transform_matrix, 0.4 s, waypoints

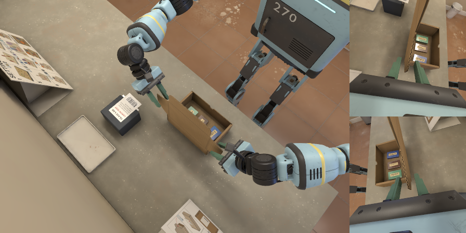R 572 -175 157, -3 69 -73, 100 4 0, 35. L 560 105 158, 2 -68 -73, -100 -4 1, 34. Base. Camera 847 171 1039, -28 -28 -92, -72 69 1
right matrix: -0.030 0.999 -0.033 0.572 0.726 0.044 0.686 -0.175 0.687 -0.003 -0.727 0.157; gripper: 0.035
left matrix: 0.036 -0.999 0.018 0.560 -0.733 -0.039 -0.679 0.105 0.679 0.011 -0.734 0.158; gripper: 0.034
base: 0.000 0.000 0.000

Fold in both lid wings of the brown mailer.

right matrix: -0.030 0.999 -0.031 0.572 0.727 0.043 0.685 -0.172 0.686 -0.002 -0.728 0.154; gripper: 0.000
left matrix: 0.037 -0.999 0.021 0.560 -0.733 -0.041 -0.679 0.103 0.679 0.010 -0.734 0.155; gripper: 0.000
